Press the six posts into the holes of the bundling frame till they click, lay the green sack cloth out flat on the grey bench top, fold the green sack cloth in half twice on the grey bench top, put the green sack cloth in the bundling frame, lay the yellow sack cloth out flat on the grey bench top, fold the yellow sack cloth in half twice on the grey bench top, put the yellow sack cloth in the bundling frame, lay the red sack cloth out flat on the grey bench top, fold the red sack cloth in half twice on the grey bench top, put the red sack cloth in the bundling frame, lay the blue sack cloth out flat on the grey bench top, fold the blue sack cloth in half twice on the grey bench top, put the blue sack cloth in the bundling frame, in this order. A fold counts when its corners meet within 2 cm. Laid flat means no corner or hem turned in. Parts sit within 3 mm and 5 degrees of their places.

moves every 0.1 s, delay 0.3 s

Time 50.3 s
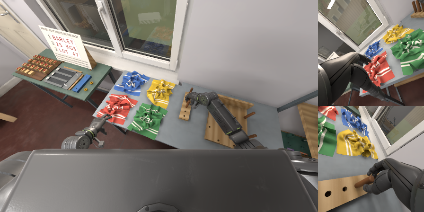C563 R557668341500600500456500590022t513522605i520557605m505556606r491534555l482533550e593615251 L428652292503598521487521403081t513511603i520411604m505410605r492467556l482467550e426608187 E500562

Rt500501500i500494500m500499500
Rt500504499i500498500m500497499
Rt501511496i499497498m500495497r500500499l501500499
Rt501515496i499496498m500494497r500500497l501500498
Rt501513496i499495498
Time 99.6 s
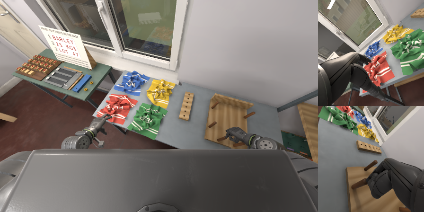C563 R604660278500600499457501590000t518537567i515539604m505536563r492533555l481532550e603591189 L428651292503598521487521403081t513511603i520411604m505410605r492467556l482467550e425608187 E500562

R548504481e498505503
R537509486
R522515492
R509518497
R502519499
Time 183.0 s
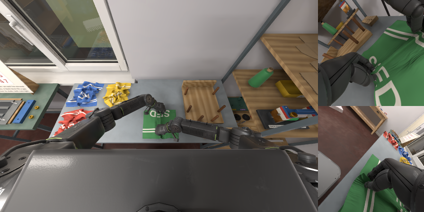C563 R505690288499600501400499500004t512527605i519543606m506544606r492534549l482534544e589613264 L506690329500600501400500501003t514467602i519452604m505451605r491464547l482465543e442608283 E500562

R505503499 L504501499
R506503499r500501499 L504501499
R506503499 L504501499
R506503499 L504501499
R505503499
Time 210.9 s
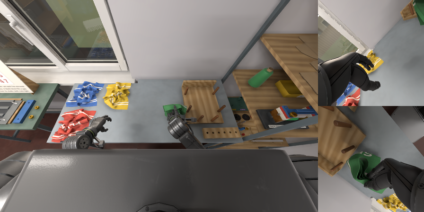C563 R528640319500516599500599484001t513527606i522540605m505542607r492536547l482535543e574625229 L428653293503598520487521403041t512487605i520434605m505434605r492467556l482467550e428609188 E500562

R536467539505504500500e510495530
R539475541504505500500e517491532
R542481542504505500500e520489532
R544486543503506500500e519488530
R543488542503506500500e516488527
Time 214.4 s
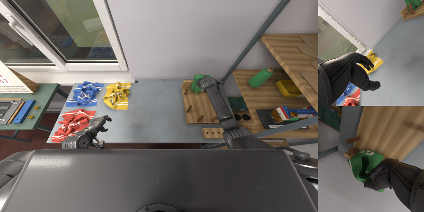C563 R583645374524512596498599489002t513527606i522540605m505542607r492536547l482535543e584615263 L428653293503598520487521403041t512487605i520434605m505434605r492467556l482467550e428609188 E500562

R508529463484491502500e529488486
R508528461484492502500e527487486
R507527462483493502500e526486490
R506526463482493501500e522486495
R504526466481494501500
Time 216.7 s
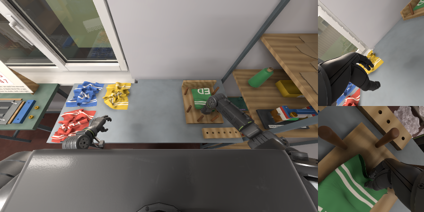C563 R588681336499572569501569428002t512528606i520541605m506543606r492536547l482535543e603606257 L428653293503598520487521403041t512487605i520434605m505434605r492467556l482467550e428609188 E500562

Ri499505499m500506499r500500502
Rt500499500l500500501
Rr500500502l500500501
R500499499m500503501
Rr500500501l501500501e504496503
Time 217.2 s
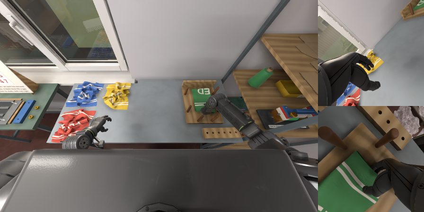C563 R588680336499572569501569428033t512516604i520562605m505561604r492534554l482534548e603606257 L428653293503598520487521403041t512487605i520434605m505434605r492467556l482467550e428609188 E500562

R500498499m500503501
R500498500e505493504
Rl500499501
R500497498499500500500
R500493489495500500500e509491500
R501484481492500500500m500499500e518483500
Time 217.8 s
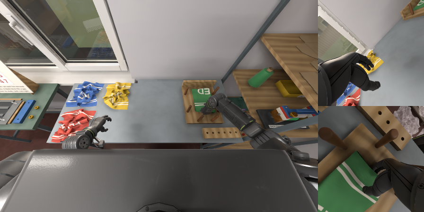C563 R588680336499572569501569428034t512516604i520562605m505563605r492534555l482534549e604605257 L428653293503598520487521403041t512487605i520434605m505434605r492467556l482467550e428609188 E500562

R501470479e528470500
R501456483497500500500e533461499
R499446487501500501500e531460495
R494443491505500501500e526465492
R486443495509500501500
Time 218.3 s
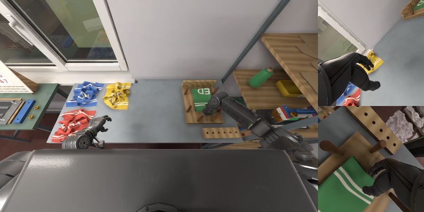C563 R589674331500576565501565424034t512516604i520562605m505563605r492534555l482533550e610599258 L428653293503598520487521403041t512487605i520434605m505434605r492467556l482467550e428609188 E500562

R476447498512500500500
R467451501514500500500
R459457502515500500500e502494504
R454463502515500501500e497499509
R453468502515500501500e494501514
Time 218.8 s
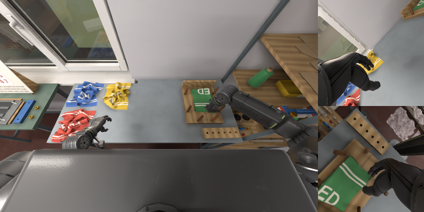C563 R582649329500568574501574432034t512516604i520562605m505563605r492534555l482533550e621585255 L428653293503598520487521403041t512487605i520434605m505434605r492467556l482467550e427609188 E500562

R458474501513500501500e493502516
R467480501510500500500e494501515
R479488500e496500511
hold
R497498499501499501500
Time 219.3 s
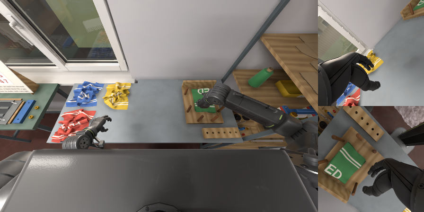C563 R565636330500552585500585448034t512516604i520562605m505563605r492534555l482533550e619585260 L428653293503598520487521403041t512487605i520434605m505434605r492467556l482467550e428609188 E500562

hold
hold
R500500499500500500500
R498500499500501501500
R493501499500503504500
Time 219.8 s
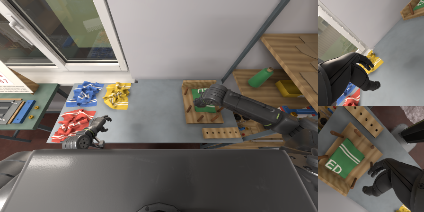C563 R562634330499550587500587450034t512516604i520562605m505563605r492534555l482533550e618584261 L428653293503598520487521403041t512487605i520434605m505434605r492467556l482467550e428609188 E500562

R485502497501508511500e495512496
R475504495501514519500e491521493
R466505492499521528500e486530487
R461506490497529536500e482537481
R460506487495537543500e478543471
R464506485491545549500e474546460
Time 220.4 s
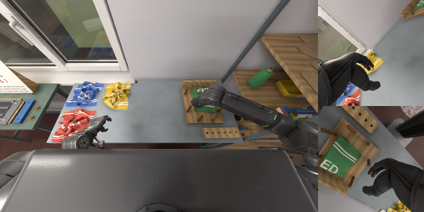C563 R557635329501550587483586451034t512516604i520562605m505563605r492534555l482533550e616590259 L428653293503598520487521403041t512487605i520434605m505434605r492467556l482467550e428609188 E500562

R473506483488552553500e471546448
R487507481484558555500e468542437
R504510479481563555500e466535427
R522514476479566553500e464525419
R538518472479567549500e464515415
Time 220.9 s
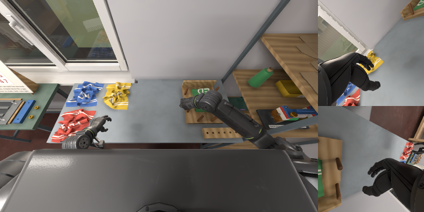C563 R542639324514565575413544478034t512516604i520562605m505563605r492534555l482533550e605609243 L428653293503598520487520403041t512487605i520434605m505434605r492467556l482467550e428609188 E500562

R551521466481565544500e464504415
R560522460483562537500e465494419
R563521456486557530500e468487426
R560518456488549523500e471483437
R552513460491540517500e475482450
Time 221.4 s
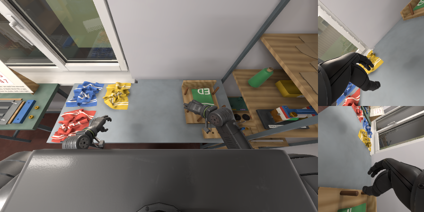C563 R552645313510591541417485554034t512516604i520562605m505563605r492534555l482533550e593615216 L428653293503598520487521403041t512487605i520434605m505434605r492467556l482467550e428609188 E500562

R540509468494530511500e481485464
R526505479496519506500
R513503489
hold
R501500500500501499500
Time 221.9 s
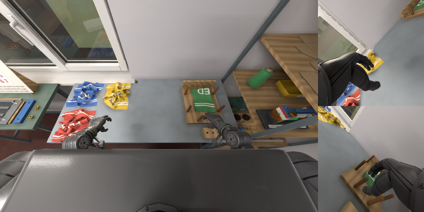C563 R576652295497598521481478596034t512516604i520562605m505563605r492534555l482533550e582608190 L428653293503598520487521403041t512487605i520434605m505434605r492467556l482467550e428609189 E500562

hold
hold
hold
B500504500
B499513500
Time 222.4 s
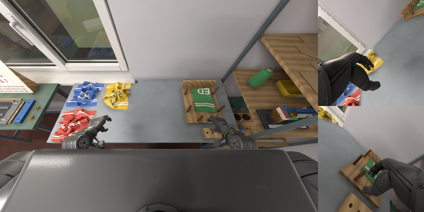C563 R578652293497598521487479597034t512516604i520562605m505563605r492534555l482533550e581608188 L428653293503598520487521403041t512487605i520434605m505434605r492467556l482467550e428609189 E500562

B497526500
B495539500
B495550501
B494557501
B494561501
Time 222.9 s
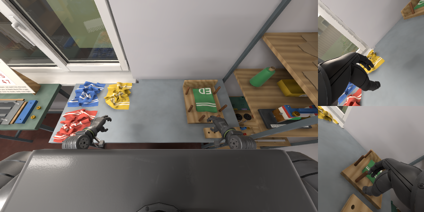C563 R577653293497598520487479597034t512516604i520562605m505563605r492534555l482533550e575608188 L426652293502598520487520403041t512487605i520434605m505434605r492467556l482467550e422609188 E500562

B494562500
B494559500
B494553501
B495544501
R502501500 B496533500
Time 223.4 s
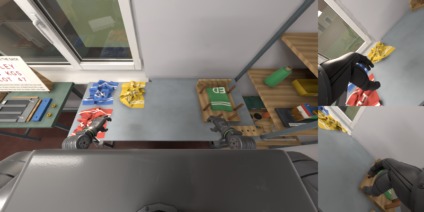C563 R578652293497598521487479597034t512516604i520562605m505563605r492534555l482533550e578608188 L428653293503598520487521403041t512487605i520434605m505434605r492467556l482467550e425609188 E500562

B498520500
hold
hold
hold
hold
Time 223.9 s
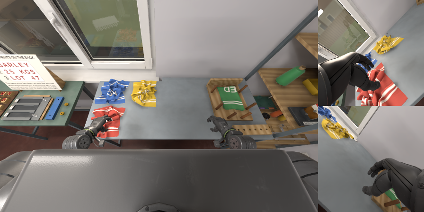C563 R579652293498598521487479597034t512516604i520562605m505563605r492534555l482533550e583608189 L429653293503598521487521403041t512487605i520434605m505434605r492467556l482467550e430609189 E500562

hold
hold
hold
hold
R491503507499500500500t500499500i500502500m500501500
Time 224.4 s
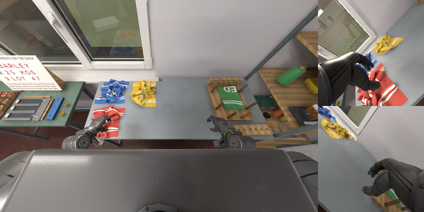C563 R578653293497598521487479597034t512516604i520562605m505563605r492534555l482533550e581608188 L428653293503598520487521403041t512487605i520434605m505434605r492467556l482467550e428609189 E500562

R479505515t500498500
R464508524498500500500
R453510531497500500500m500501500e476528532
R447512535496500500500e484526539
R444513537496500499500e493523544
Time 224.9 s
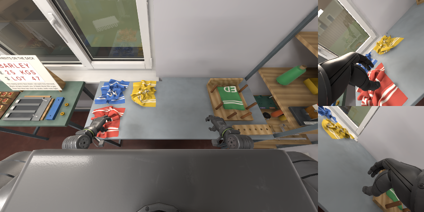C563 R575653295497598520486480597035t512516604i520563605m505563605r492534555l482533550e578610190 L428652293503598520487521403041t512487605i520434605m505434605r492467556l482467550e427609189 E500562

R444513537496500499500e494521547
R443513537497500500500e491520550
R443513537497500500500e492517553
R443513537497500500500e493514557
R443513537496500500500e495510561
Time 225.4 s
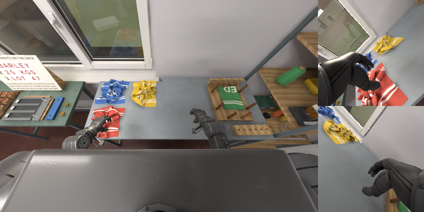C563 R552659310498599514487486598037t512514604i520564605m505564606r492534555l482533550e571623211 L428653293503598520487521403041t512487605i520434605m505434605r492467556l482467550e428609189 E500562

R444513537496500500500e494506564
R444514537496500500500e492501566
R444514537496500500500e488496567
R444514537496500500500e484492568
R444513537e475488564
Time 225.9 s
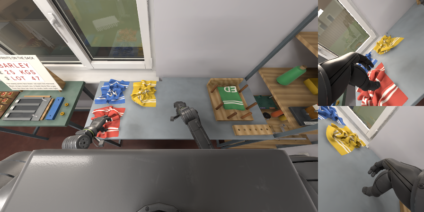C563 R528665326499600509487491599037t512514604i520564605m505564606r492534555l482533550e567627236 L428652293503598520487521403041t512487605i520434605m505434605r492467556l482467550e428609188 E500562

R445513537497500500500e462486556
R445514536496500500500e452482550
R445519534496500501500e451476551
R450525530496499501500e453468552
R465534521e462468544
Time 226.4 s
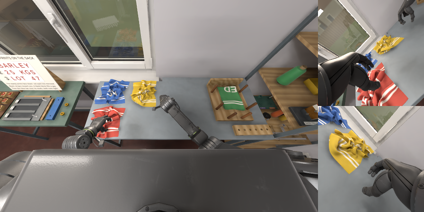C563 R506671340500600504487496599037t512514604i520564605m505564606r492534555l482533550e559624257 L428653293503598520487521403041t512487605i520434605m505434605r492467556l482467550e428609188 E500562

R482539512499500501500e468472532
R495537504e475479520
R501530500e478483513
R503518499e484489508
Re491494504
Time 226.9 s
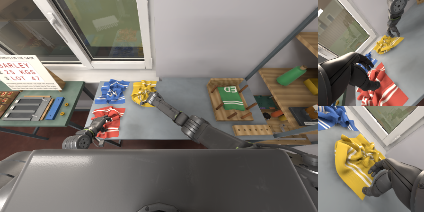C563 R488684351501600500487500599037t512514604i520564605m505564606r492534555l482533550e538610278 L428653293503598520487520403041t512487605i520434605m505434605r492467556l482467550e428609188 E500562

R501502499
hold
hold
Rt501501500
Rt501505500i500496500m500495500
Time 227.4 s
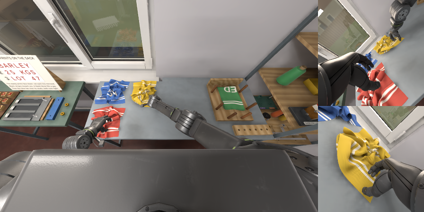C563 R488690352500600500487500599038t512514604i520564605m505564605r492534555l482533550e534608281 L428653293503598520487521403041t512487605i520434605m505434605r492467556l482467550e428609188 E500562

hold
Ri500496500
Rt500505500i500496500m500495500
Ri500496500
Ri500496500m500495500
Rt500505500i500496500m500496500
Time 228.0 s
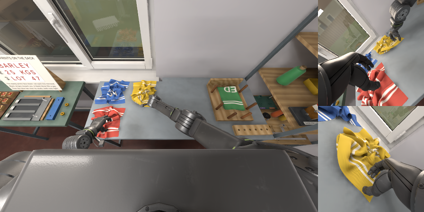C563 R488690352500600500487500599031t512516604i520560605m505559605r492534555l482533550e534608281 L428653293503598520487521403041t512487605i520434605m505434605r492467556l482467550e428609188 E500562

Ri500496500m500495500
Rt501505500i500496500m500495500
Rt501506500i500496500m500495500
Rt501506500i500496500m500495500
Rt501507500i500496500m500495500
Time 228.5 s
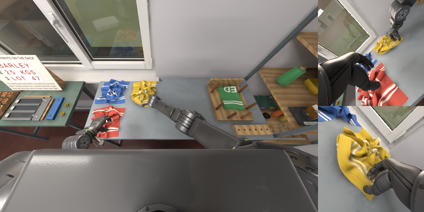C563 R488690352500600500487500599022t512519605i520554605m505553605r492534555l482533550e534608281 L428653293503598520487521403041t512487605i520434605m505434605r492467556l482467550e428609189 E500562

Rt500507500i500496500m500495500
Rt500507499i500496500m500495500
Rt500508499i500496500m500495500
Rt501507499i500495500m500495500
Ri500495500m500496500
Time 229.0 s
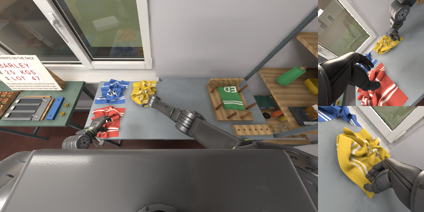C563 R488690352500600500487500599009t512525605i520548605m505544605r492534555l482533550e534608281 L428653293503598520487521403041t512487605i520434605m505434605r492467556l482467550e428609189 E500562

Ri500495499
Rt501501500i500494499m500499500
Rt501509498i499496499m499496498
Rt502516495i497493497m499493496r500500497l501500498
Rt503522492i496491496m499490494
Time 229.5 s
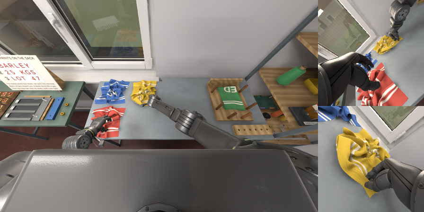C563 R488690352500600500487500599001t512528605i520543606m505540606r492534555l482533550e534607281 L428653293503598520487521403041t512487605i520434605m505434605r492467556l482467550e428609188 E500562

hold
Rr500500498l501500498
Rt503521492r500500498
Rr500500498l500500498
Rr500500498l500500498
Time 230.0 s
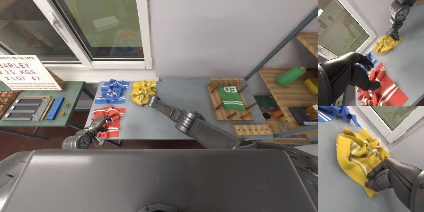C563 R488690352500600500487500599000t512529605i519542605m504540606r492534551l483533547e534607281 L428653293503598520487521403041t512487605i520434605m505434605r492467556l482467550e428609188 E500562

Rr500500498
R503501499500501500500r500500498l500500498
R509492498500503500500r500500498l500501498e521508500
R518483496500505500500r500501498e541511501
R531480492500505500500e558513500
R543483488499505500500l500501499e563511497
R551490486499504500500r499501499e561510492
R554496486499504500500
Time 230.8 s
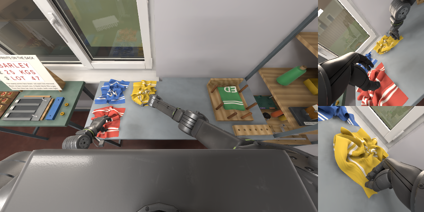C563 R490688352500600500490500599000t512529605i519541605m504540606r492534548l482534544e540609280 L428653293503598520487521403041t512487605i520434605m505434605r492467556l482467550e429609188 E500562

R556500488l500501500
R556502488500502500500r500501500
R557502489500502500500
R556502489500502500500
R556502489500503500500
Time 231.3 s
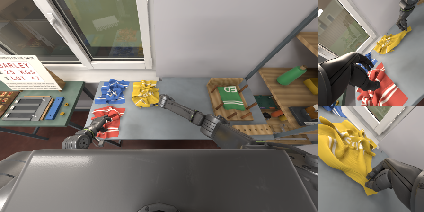C563 R512683347500600500496500600000t512529605i519541605m504540606r491535547l482535543e568613276 L428652293503598520487521403041t512487605i520434605m505434605r492467556l482467550e428609188 E500562

R554502490
R548502490500502500500
R539501493
R525501494499501500500
hold
